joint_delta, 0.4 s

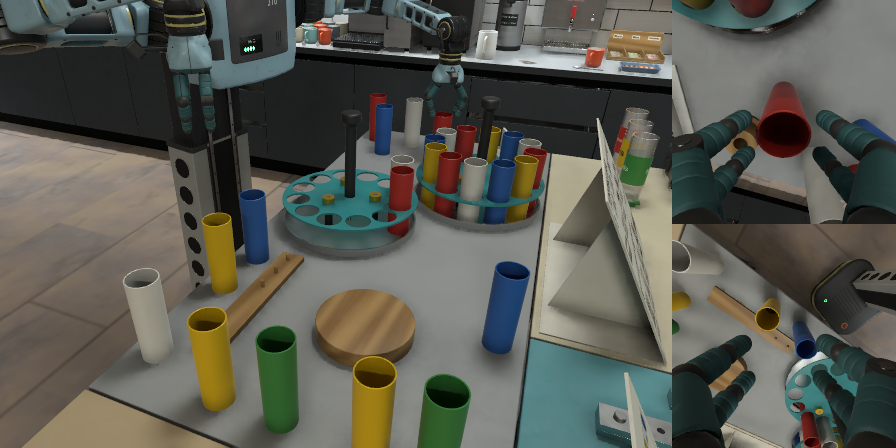R joints 70 101 -49 131 -73 103 75, 309 -369 330, 0 0 -100, -75 66 0, 54, tips 18 -35 131, 19 35 131, -19 35 131, -19 -35 131. L joints 86 85 -97 105 -93 79 -126, 411 430 161, 0 0 -100, -83 -56 0, 53, tips 19 35 131, 19 -35 131, -19 -35 131, -19 35 131. Torso joints 758. Base. Camera 969 -907 593, -50 71 -50, 82 58 0

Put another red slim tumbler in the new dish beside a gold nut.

R500500500500500500500499t500500500i500500500m500500500r500501500 L462484480481484443501499i500500500m500500500r500500500 B500500500
